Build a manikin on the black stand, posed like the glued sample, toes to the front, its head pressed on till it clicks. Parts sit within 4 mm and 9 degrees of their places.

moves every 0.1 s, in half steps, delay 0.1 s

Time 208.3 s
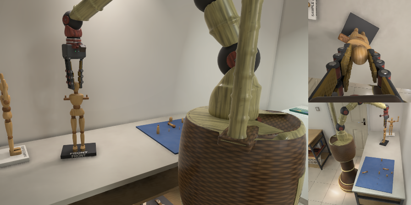C513 R411544513498600501569500572030e500434471

R506484499
R508482498
hold
hold
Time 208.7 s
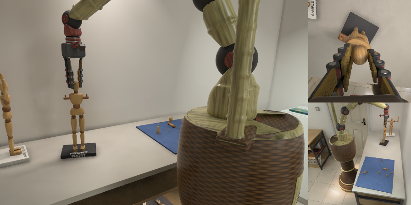C513 R411543513499600501569500572030e501433471

hold
hold
R501502502499500498515
R503508501
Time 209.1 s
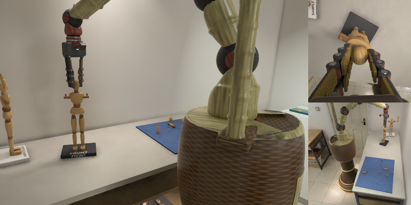C513 R411542513499600501569500572030e501433471

R503506501
hold
hold
hold
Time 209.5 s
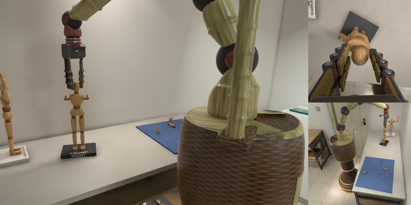C513 R411544513499600501569500572043e500433471

hold
hold
hold
R507472501501500502500
R515448503500500504500
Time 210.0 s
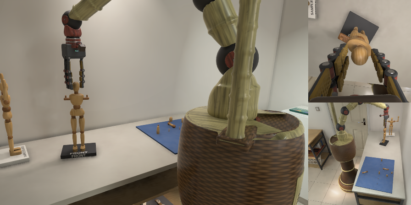C513 R411544513499600501569500572045e500434471

R535432511501500515500
R560442517502500526500
R575464525503502532500
R580492525502502535500
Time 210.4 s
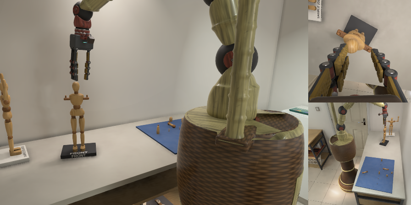C513 R420532516484599502569510572045e517421467

R577518524502502535500
R570528523502504535500
R557524520502504526500
R546518515503504519500
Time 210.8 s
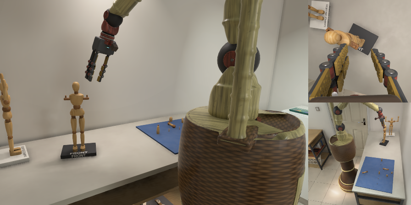C513 R433536520463593504567523571045e529417466

R529510508501502511500
R520508503501502506500
hold
hold
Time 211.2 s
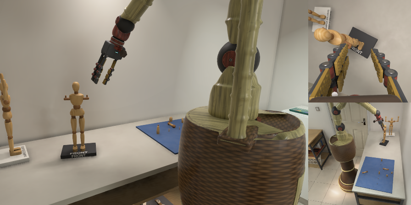C513 R438539522457590506566528570045e536417465

hold
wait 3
R504496498
hold
R501496497
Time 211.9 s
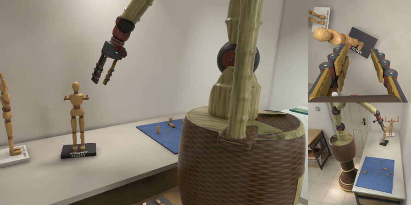C513 R438539522457590506566527570045e536416465

hold
hold
hold
R529496508499498498500
R555500515498496496500
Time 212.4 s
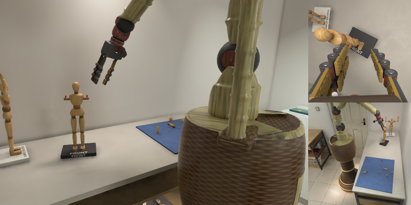C513 R438539522457590506566527570045e536416465

R582514524499494494500
R595532528499494494500
R604544533500492491500
R604546533500492491491
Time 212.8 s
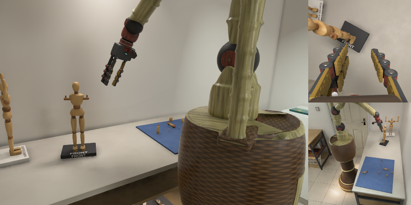C513 R451542526460591504565526572045e540416465

R601546532500494491500
R602546529500494491500
R604546528501494488500
R603544531501494488500
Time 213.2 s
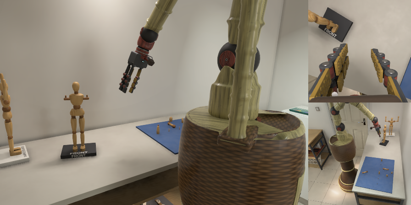C513 R471551533464593501562523575044e545418469

R603544531501494488500
R603546531502494490500
R602544529502494490500
R602546529502494490500
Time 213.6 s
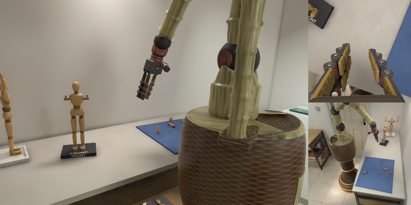C513 R491561539470595500560519578036e549420475

R602546529501494488500
R602546529501494488500
R602544529501494488500
R602544529502494490500
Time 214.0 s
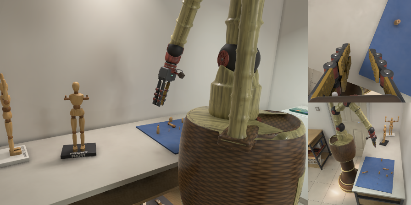C513 R514571547477597499557515581036e554425484

R601544532502494490500
R600546530504494489500
R600546530504494489500
R601546527504494489500
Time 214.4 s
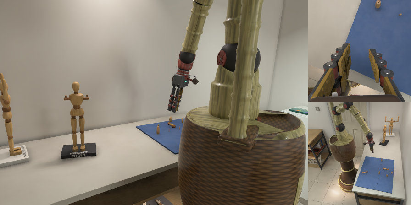C513 R532580553481598499555512583036e558429490

R602544529503494487500
R600544530503496487500
R601544532502496490500
R601544532502494490500
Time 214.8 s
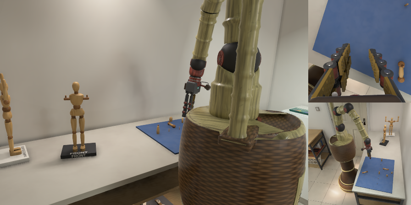C513 R552589559488599499552507585036e565435499

R603544531504494489500
R600544530504494489500
R598544529504496489500
R593542529504496489500
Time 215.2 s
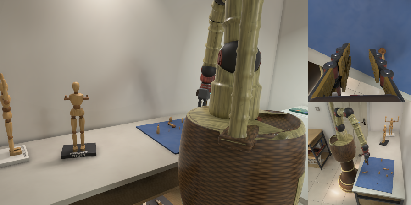C513 R572599565493600499549504587036e573443507

R572538522504496491500
R547532514
R523522506502498495500
R513514503
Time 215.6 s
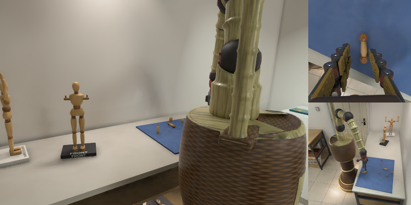C513 R587607570497600500547501588036e580450513

hold
R501500497
hold
hold
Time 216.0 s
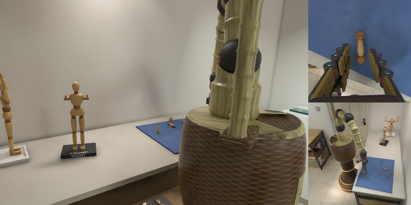C513 R588609571499600501547500588036e581452514

hold
hold
R498498496
hold
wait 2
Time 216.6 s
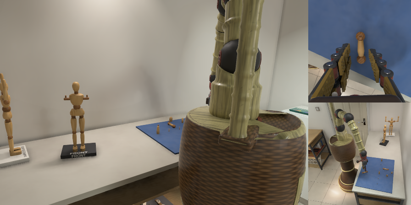C513 R588609571499600501547500588036e580452514

R504518498
R508538498502500499500
R507552496
R504544500502500499464
R499530498
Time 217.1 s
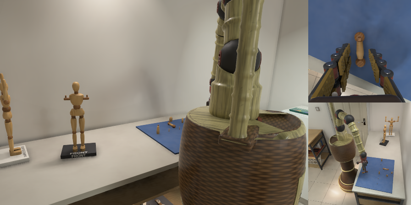C513 R589617571500600501547499588036e581459518

R499516498
hold
hold
hold
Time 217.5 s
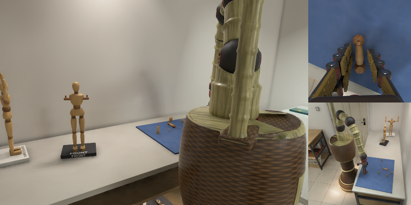C513 R589621571500600501547499589027e581461519

hold
hold
R486474494
R466450486500496500500
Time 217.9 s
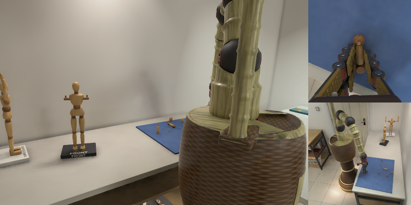C513 R589621571500600501547499588016e581461519

R437436478500494500500
R415438469500490500500
R402442467500490500500
R401442467498488501500
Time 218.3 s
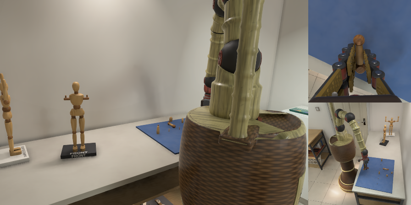C513 R575609566501600502542498591015e571449511

R401444467496488502500
R401442469499488503500e448462459
R401442467499490503500e451462456
R400442466499490503500e452466455
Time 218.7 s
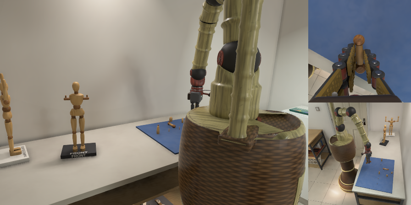C513 R558600561501600502536498593015e563442505

R401440467498490501500
R401442467498488501500
R400442470498488501500
R399442468499490503500
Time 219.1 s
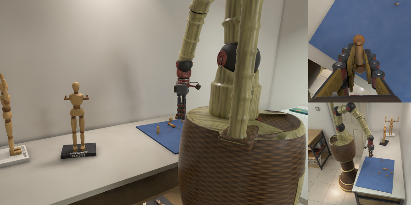C513 R538589554501600502529498596015e554434495

R401442467499490503500
R401442467499490503500
R401442467498488501500
R399440468498488501500
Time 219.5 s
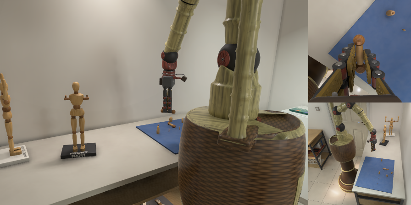C513 R518578548500600502522498597015e546428486

R399440468499488503500
R399442468499490503500
R399442468499490503500
R399442468498490501500
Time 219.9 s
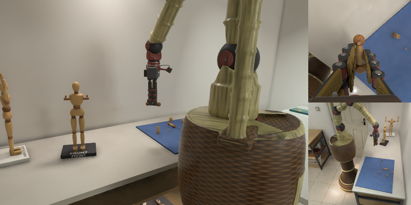C513 R498567541500600502515498599015e541424479

R398440471498488501500
R400442470498488501500
R400442470501488502500
R399442468501490502500
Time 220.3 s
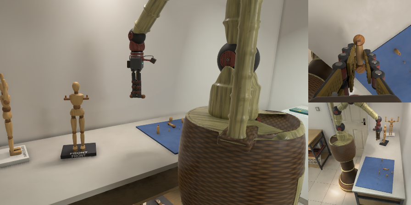C513 R477556535501600501507499600015e534422474

R399442468499490503500
R401442467498490501500
R401442469498490501500
R401442469498488501500
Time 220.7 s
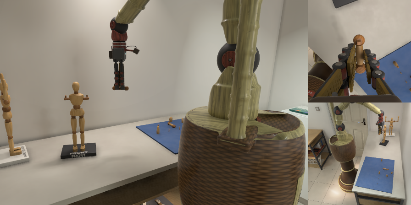C513 R457545528500600501500499600015e528422471

R402444471499488503500
R402442471501490502500
R401442469501490502500
R401442469499490503500
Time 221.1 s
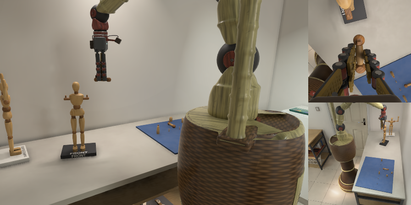C513 R437534522500600501492499600015e519423470

R403444468499488503500
R402446471498488501500
R400458470500488500500
R397476469501490502500
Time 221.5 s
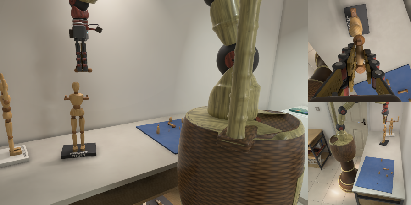C513 R417523515500600501484499599015e508427469

R404514470501490502500
R420550475499492503500
R449586483499494503500
R474598493499496503500
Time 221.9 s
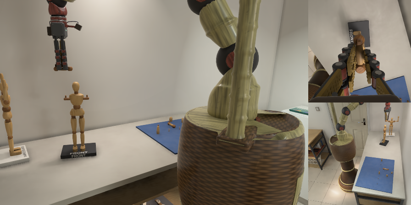C513 R397525509501600501477499597015e493438469

R495586498
R504564500
R505538502
R505520502
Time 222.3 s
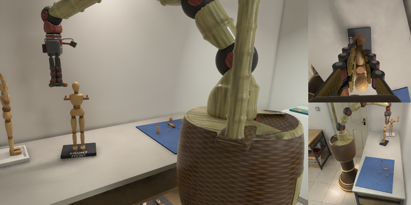C513 R393543508500600501476499597015e488445470

hold
hold
R504498500
hold
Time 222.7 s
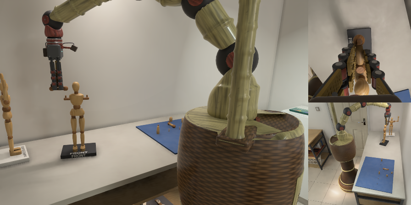C513 R393545508500600501476499597015e488446470

hold
hold
hold
R506496504
hold
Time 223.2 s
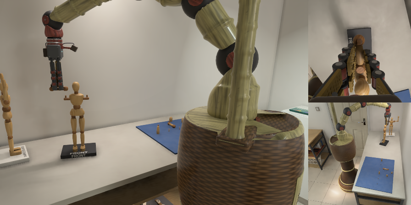C513 R393545508500600501476499597015e488446470

hold
R504494500
hold
hold
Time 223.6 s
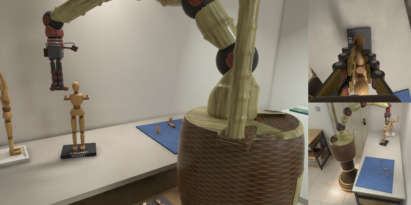C513 R393545508500600501476499597015e488446470

R502504499
R499512498498498501500
R499516498
R500514500
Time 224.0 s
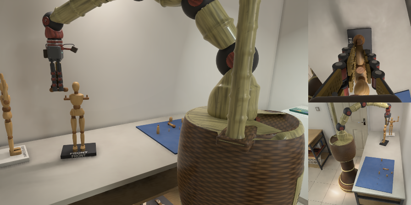C513 R393547508500600500475500597015e488446471

R504510500499500503500
R504508500
R505504502
R504504500
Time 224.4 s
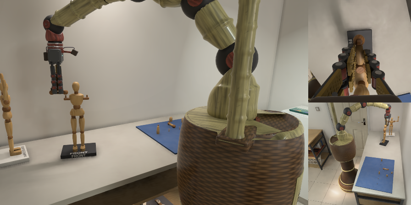C513 R392549508499600500475500597015e487447471

R504504500
R504504500
R503504501
R503504501
